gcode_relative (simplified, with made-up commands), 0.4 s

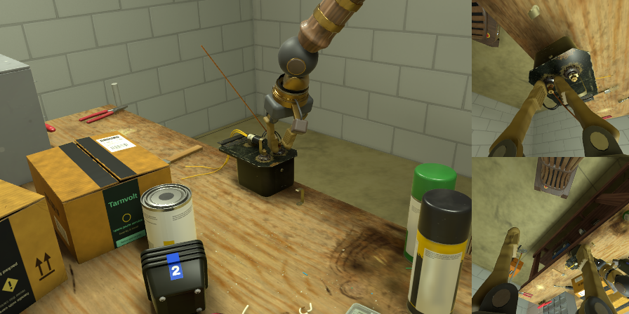R 363 22 379, 0 0 -100, 0 100 0, 100. L 566 307 105, 25 -26 -93, 71 71 -1, 15. Camera 322 1119 468, 36 -83 -42, -93 -37 -6

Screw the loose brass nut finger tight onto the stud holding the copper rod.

T2 G91 G1 X-1.8 Y-2.3 Z0.5 A0.1 B-0.1 C29.8 S14.9
